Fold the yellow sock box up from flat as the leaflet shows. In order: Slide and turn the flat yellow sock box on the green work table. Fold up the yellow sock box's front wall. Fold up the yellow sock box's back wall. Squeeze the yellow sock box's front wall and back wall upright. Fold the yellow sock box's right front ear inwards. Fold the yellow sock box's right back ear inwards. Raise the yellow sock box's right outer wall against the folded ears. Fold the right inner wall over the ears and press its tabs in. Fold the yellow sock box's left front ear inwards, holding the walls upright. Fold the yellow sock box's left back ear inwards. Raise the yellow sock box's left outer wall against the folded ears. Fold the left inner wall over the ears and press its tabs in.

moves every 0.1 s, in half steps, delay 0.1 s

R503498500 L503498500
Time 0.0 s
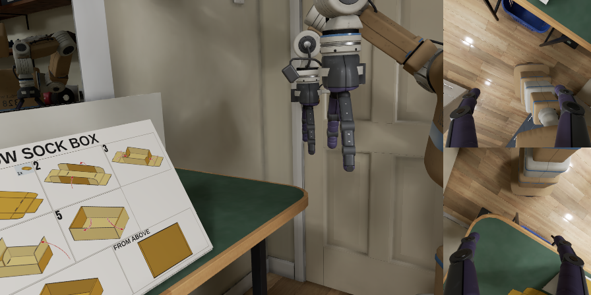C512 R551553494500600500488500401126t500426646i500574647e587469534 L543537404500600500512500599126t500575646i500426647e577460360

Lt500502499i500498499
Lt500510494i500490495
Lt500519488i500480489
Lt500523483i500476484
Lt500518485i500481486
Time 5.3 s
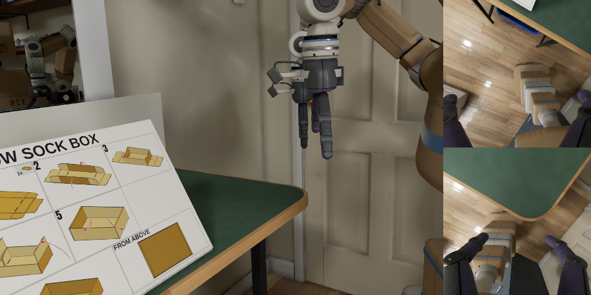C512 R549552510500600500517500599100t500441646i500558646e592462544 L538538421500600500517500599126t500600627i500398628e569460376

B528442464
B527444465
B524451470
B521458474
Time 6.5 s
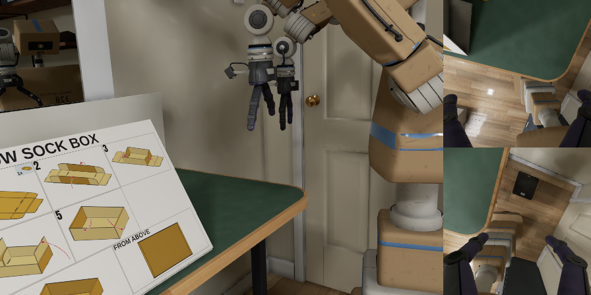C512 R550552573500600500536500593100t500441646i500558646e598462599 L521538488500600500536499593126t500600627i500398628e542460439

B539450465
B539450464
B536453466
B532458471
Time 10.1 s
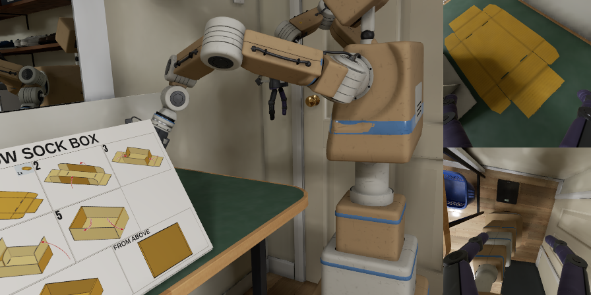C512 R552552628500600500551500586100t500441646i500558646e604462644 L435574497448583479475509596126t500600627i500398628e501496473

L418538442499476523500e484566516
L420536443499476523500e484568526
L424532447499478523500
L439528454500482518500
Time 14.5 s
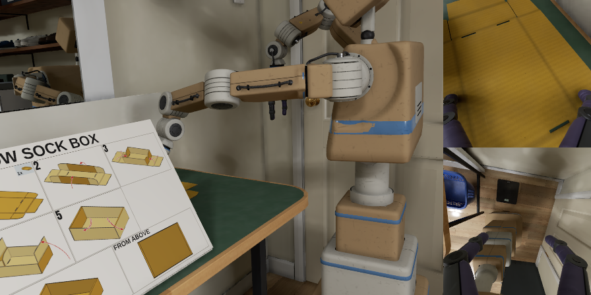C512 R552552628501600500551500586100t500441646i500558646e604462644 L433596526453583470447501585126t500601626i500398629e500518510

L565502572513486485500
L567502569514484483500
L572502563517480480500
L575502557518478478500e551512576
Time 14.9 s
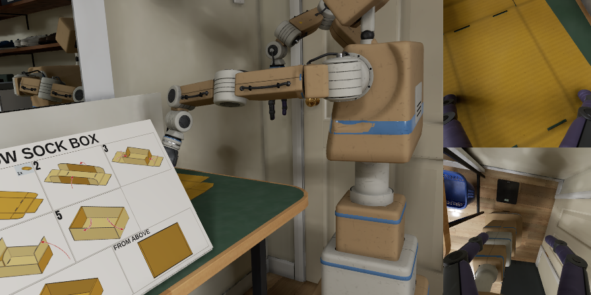C512 R552552628501600500551500586100t500441646i500558646e604462644 L447596542468591474437500578126t500601626i500397628e508519528

L566502542518482481500t500501499i500503502e525502536
L555502528517484483500e495488493
L545502514516486484500e477480465
L545502512514484486500e474480460
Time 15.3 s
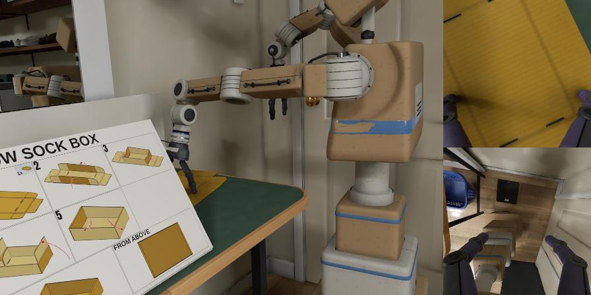C512 R552552628500600500551500586100t500441646i500558646e604462644 L457596549481596480430501571126t500601626i500398629e511518531

L546502510517484486500t500501499e470482452
L546502504519484487500
L543502505519484487500
L543502502517484488500e477496447
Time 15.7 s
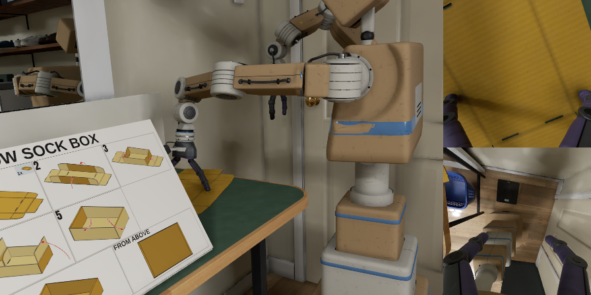C512 R552552628500600500551500586100t500441646i500558646e604462644 L466596551492599489423501563126t500601626i500399629e505513521

L543502499516484490500e479494444
L542502493518484491500i500500501e478492432
L540502492516486493500i500500501e483498436
L541502488516484493500i500501501e484496435
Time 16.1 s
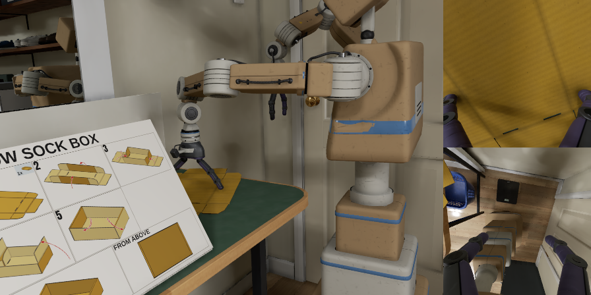C512 R552552628501600500551500586100t500441646i500558646e604462644 L475596551501600501416500554126t500601627i500397628e499511506

L552502478518480491500e486496420
L562502466518476491500e487498406
L566502456514474493500e494502407
L565502450511472496500t500502499i500503502e499508411
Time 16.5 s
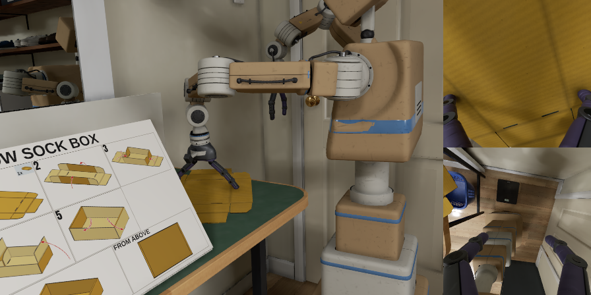C512 R552553628501600500551500586100t500441646i500558646e604463644 L486596546505599512408500540126t500601627i500397628e497510489

L560502446507474498500t500502498
L555502447504474498500
L548504452503476500500t500500499
L544502456502476501500t500501499
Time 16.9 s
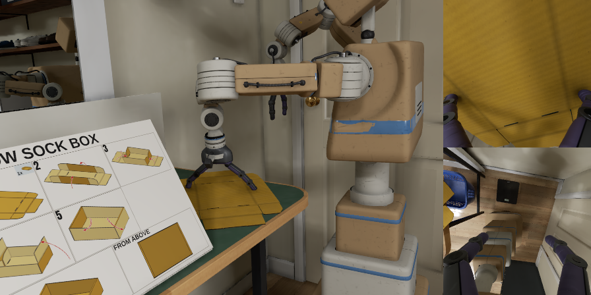C512 R552552628501600500551500586100t500441646i500558646e604462644 L495596537505599516403501524126t500601626i500399629e498511477

L542502459499478502500
L538504464499478502500
L534504468499480502500
L529502472499482502500i500500499
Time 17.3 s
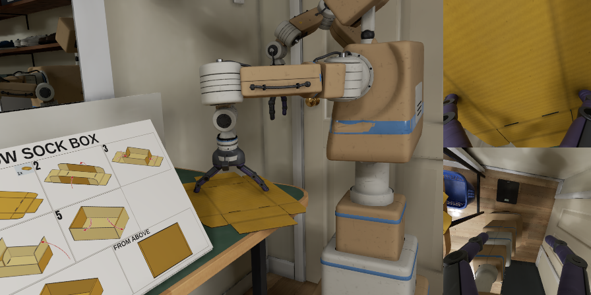C512 R552552628501600500551500586100t500441646i500558646e604462644 L503596529502599516400501507126t500602626i500399629e500512467

L520502483
L510502491i500499499
L504492495497500503500i500497498
L504478495e501474506
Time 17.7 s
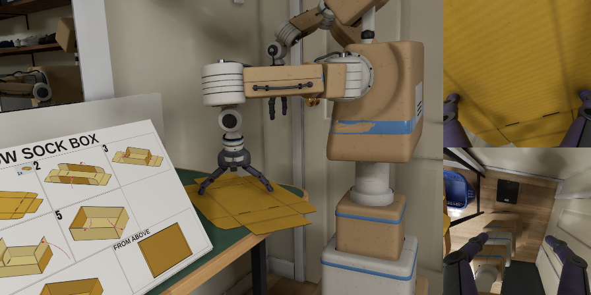C512 R552552628501600500551500586100t500441646i500558646e604462644 L505596527502599516400502502126t500602626i500400630e500513465

L503452500i500497498e502448501
L503434500t500500499i500499500e507440504
L504450501t500500499e504460498
L503478500t500501500i500501501e502484501
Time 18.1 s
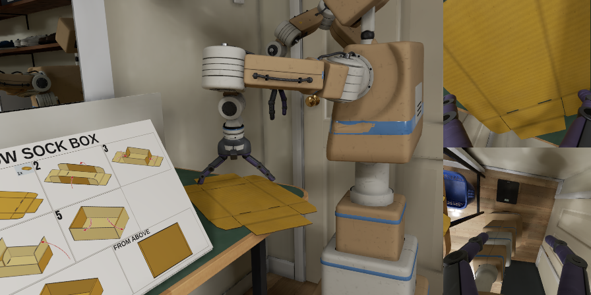C512 R552552628501600500551500586100t500441646i500558646e604462644 L505586527500599516400500502126t500600627i500396628e501504465

hold
L502498501
hold
B500501506
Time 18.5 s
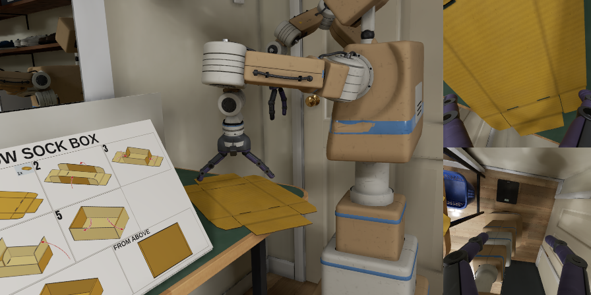C512 R552552628501600500551500586100t500441646i500558646e604462644 L505585527500599515400500503126t500602627i500397629e501502465

B499502517
B498503531
B497503543
B497504553
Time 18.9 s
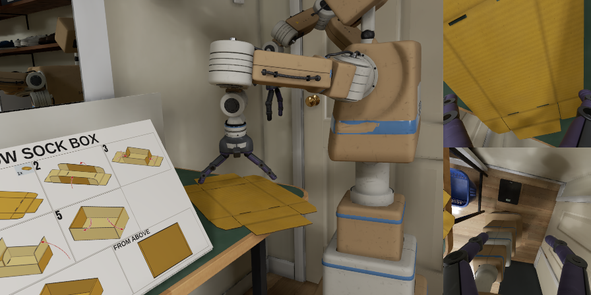C512 R547552624501600500546500589100t500441646i500558646e600462643 L507585520499599515400500497126t500602627i500397629e505502460

B497506563
B496507571
B495507577
B495507580
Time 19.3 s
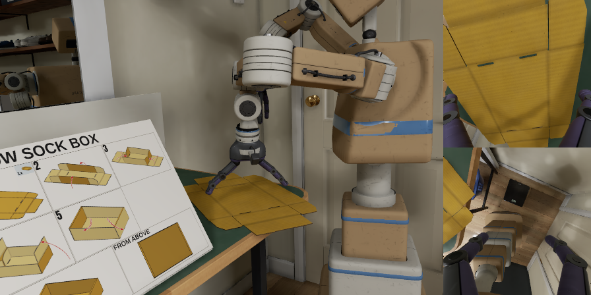C512 R532552605501600500526500597100t500441646i500558646e578462634 L515585495496599515403500475126t500602627i500397629e528502434

B495507581
B495507580
B496507578
B496507571
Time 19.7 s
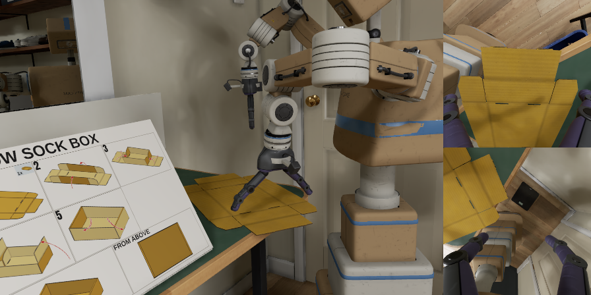C512 R521552582501600500503500600100t500441646i500558646e559462620 L529585470493599514411500454126t500602627i500397629e556502415

B496506564
B497505556
B498504546
B498503534
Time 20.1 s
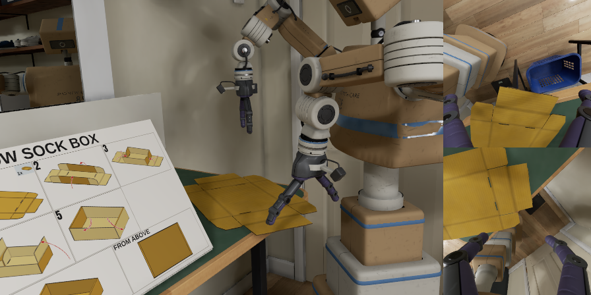C512 R516552564501600500487500599100t500441646i500558646e547462608 L543585455491599512420500440126t500602627i500397629e578502405

B499502521
hold
hold
hold
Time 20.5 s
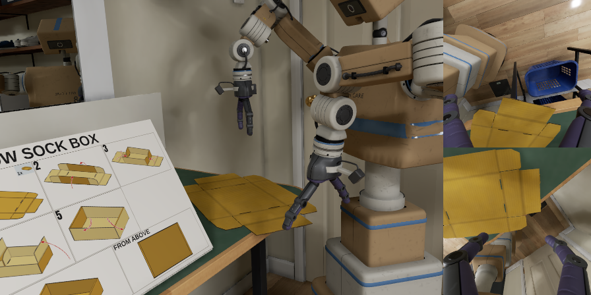C512 R516552559501600500483500599100t500441646i500558646e545462605 L546585452490599512422500437126t500602627i500397629e583502403

hold
hold
Lt500499500
Lt500495504i500505504
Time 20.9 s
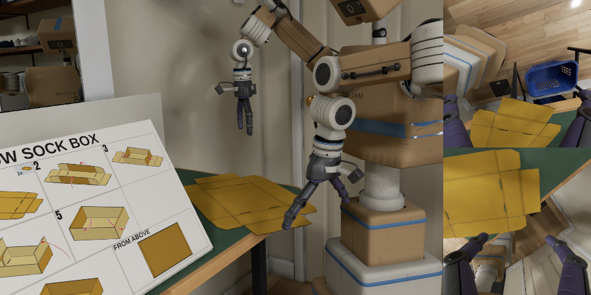C512 R516552559501600500483500599100t500441646i500558646e545462605 L546585452490599512422500437126t500602627i500397629e583502403

Lt500487511i500514510
Lt500478516i500523515
Lt500477515i500523514
Lt500485509
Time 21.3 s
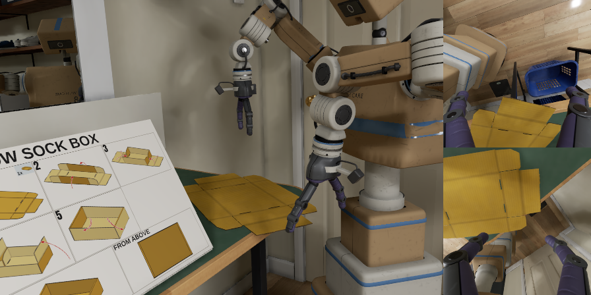C512 R515552560501600500483500599100t500441646i500558646e545462605 L546585452490599512422500437126t500585640i500414641e583502403

hold
Lt500499501
hold
R502500501 L502496507t500494500i500508500
R499508492499498502500 L501496524502504504500t500488500i500513500
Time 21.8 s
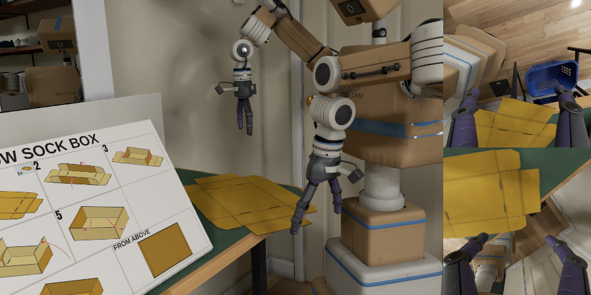C512 R515552560501600500483500599100t500441646i500558646e545462605 L546585452490599512422500437126t500575646i500425647e583502403

R495518481499496504500 L501496543505508507500
R495522475498496506500 L500498550505508507500t500491499i500510499
R495522475496496507500 L501498552505508507500t500494499i500510499
R495520478498496506500 L501496552505508507500t500494500i500511500
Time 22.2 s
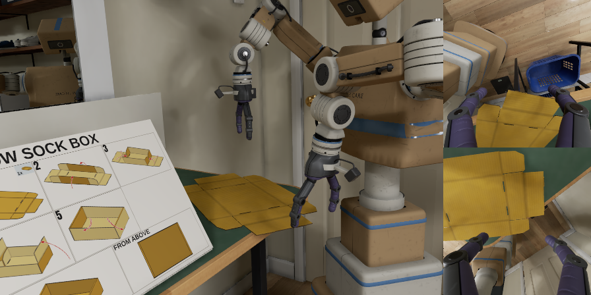C512 R514556555498600499481500598100t500441646i500558646e542464602 L546585460487598515420498441102t500560646i500441647e579502406

R496522476499496507500 L501496552508508506500t500494500i500512500
R495522475499496507500 L500496550508508506500t500493500i500512496
R495522475498496506500 L499496551505508507500t500492500i500512492
R494520476498496506500 L501496552505508507500t500492500i500514485
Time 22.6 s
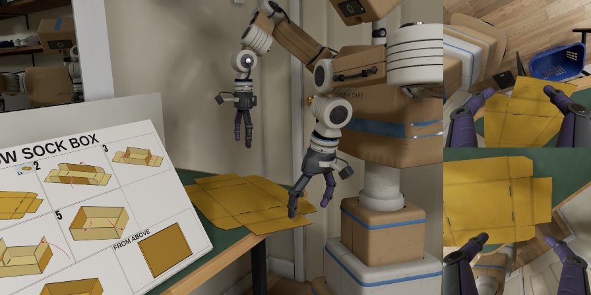C512 R513561550493600499478500597100t500441646i500558646e540467596 L545585471484597520416497445079t500552646i500457644e573503410

R494520476496496507500 L501496552505508507500t500492498i500510488
R495520475496494507500 L502496551506508508500t500492494i500504493e476500522
R495522475498494506500 L499496551506508508500t500492491i500501497e475496526
R495522475498496506500 L500498550505508507500t500490488e474504525
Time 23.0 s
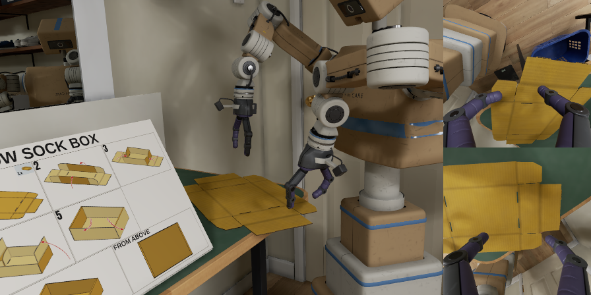C512 R511566544489599497474501597100t500441646i500558646e539470592 L545585481480595525414495450056t500541642i500468631e568503415

R495522475498496506500 L500498550505508507500t500490493i500503498e473510529
R495520478498496506500 L500496550506508508500t500490500i500513496e477506528
R495522478498496506500 L501496552506508508500t500501501i500500501
R495522475496496507500 L501496552505508507500t500501497i500499501
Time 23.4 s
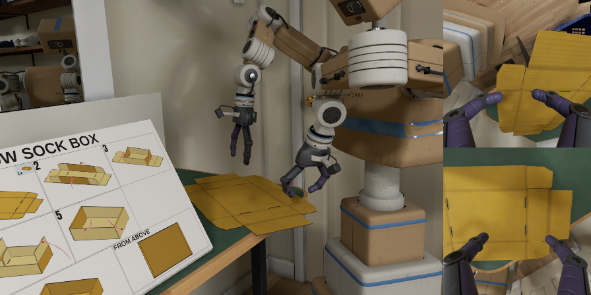C512 R509571539486599495472500596100t500441646i500558646e537474587 L544585491477593529411492455037t500529635i500475628e562503422

R495520475498496509500 L499498551505508507500t500502495i500493502
R495520478499496507500 L500498550506510508500
R495518478498496506500 L500496550506508508500
R497514482 L502496548505508507500i500499500
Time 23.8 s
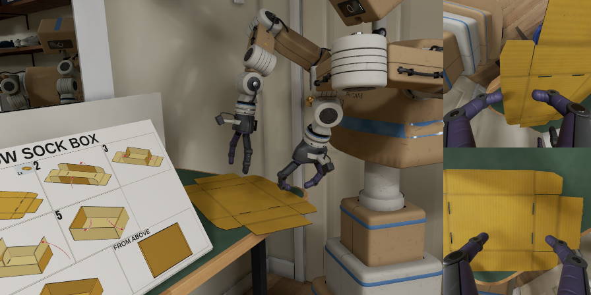C512 R508575534482598494469500595100t500441646i500558646e537476583 L544585501475591534409490459045t500531631i500470630e558505427

R499512486497498503500 L501496545505506507500
R497510487499498504500 L501498537505506504500
R499510489499496504500 L501498530505504504500
R499508489 L502496525503504503500
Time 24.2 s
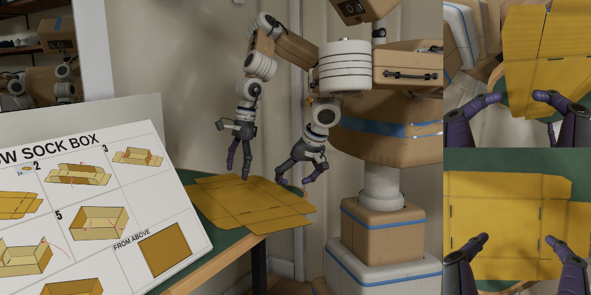C512 R506579530479597493467500594100t500441646i500558646e536480579 L544585510473588538408488464046t500531630i500469631e554507434

R499508489497498503500 L502496523502504504500
L500498516
hold
hold
